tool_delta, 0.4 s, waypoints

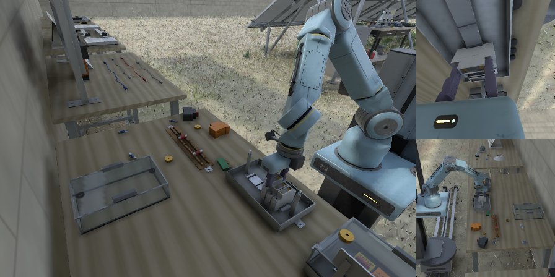R 238 447 483, 1 100 -1, 85 0 53, 44. Base. Camera 524, 3 56 83, 100 -5 0

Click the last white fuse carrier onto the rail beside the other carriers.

R499500510500502501490 B500500500
